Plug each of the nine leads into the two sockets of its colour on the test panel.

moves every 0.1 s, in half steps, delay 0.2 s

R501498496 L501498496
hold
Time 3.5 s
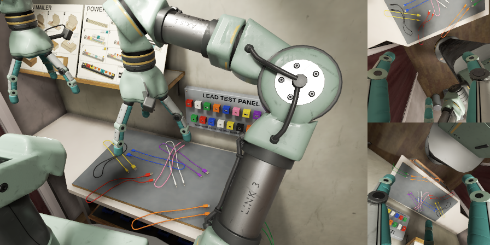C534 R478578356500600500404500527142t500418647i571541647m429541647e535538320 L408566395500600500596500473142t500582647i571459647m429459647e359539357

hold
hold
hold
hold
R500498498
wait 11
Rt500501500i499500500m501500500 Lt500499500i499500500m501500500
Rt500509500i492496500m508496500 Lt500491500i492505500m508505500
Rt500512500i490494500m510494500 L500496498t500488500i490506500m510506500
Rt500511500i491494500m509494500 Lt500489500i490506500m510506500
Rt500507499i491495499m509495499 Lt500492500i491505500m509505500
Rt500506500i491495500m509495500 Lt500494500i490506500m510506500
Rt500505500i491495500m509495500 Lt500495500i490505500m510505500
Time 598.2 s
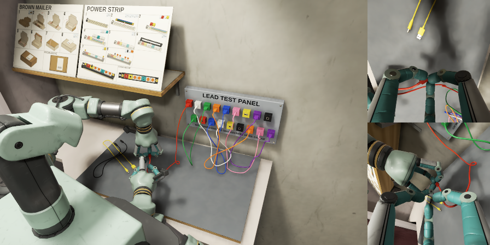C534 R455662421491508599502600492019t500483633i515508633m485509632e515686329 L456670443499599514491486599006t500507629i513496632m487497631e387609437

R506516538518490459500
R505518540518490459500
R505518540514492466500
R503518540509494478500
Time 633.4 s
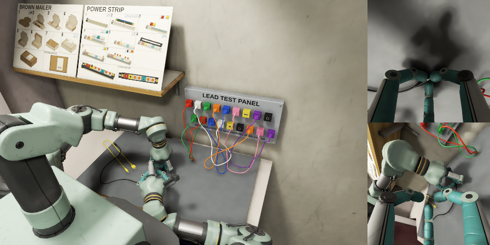C534 R463662414488509599501600491022t500481633i517509632m484510633e537665337 L470694448505599511542488590007t500512632i510495632m489494631e398619437

L465432422493464503500
L469424429491458502500
L476420451489456504500
R497498505500504500500 L488430491489458502500
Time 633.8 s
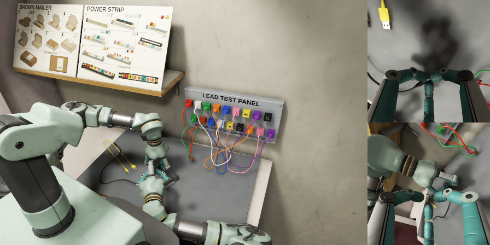C534 R463662414488509599501600491022t500481633i517509632m484510633e537665337 L466685440504599510531490595007t500512632i510495631m489495631e394615438

R492498515500508500500 L494446527491464502500
R485500527500514500500 L500468545493474503500
R479500536500520498500 L499482547
R479500536500520498500 L501492531
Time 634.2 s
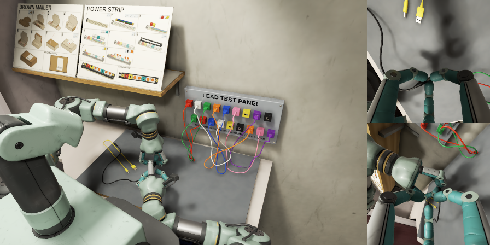C534 R463662414489509599501600491022t500481633i517509632m484510633e536666338 L463674436501600505508495600007t500512632i510495631m489495631e392610438

R481500530500516500500 L500496516500498500500
R490498518500510500500 Lm506502497
R494498507
hold
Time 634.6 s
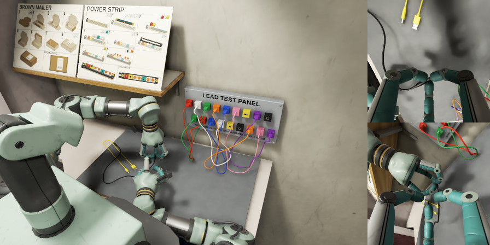C534 R460663421499509600501600491022t500481633i517509632m484510633e526670342 L462672442500600503502497600007t500512632i510495631m489495631e392609438

hold
hold
R501500504501500506500
R506504512499498512500
R509510525498496524500
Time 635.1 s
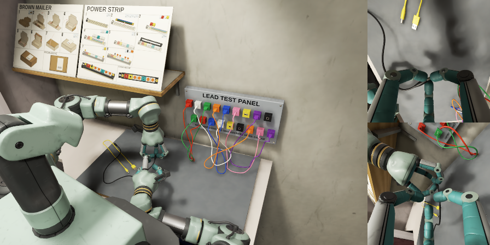C534 R459663422501509600500600491022t500481633i517509632m484510633e524671342 L463672442500600503502497600007t500512632i510495631m490495631e392609438

R513516534499494533500
R513520540499492539500
R513522540499492539500
R511520540499494531500
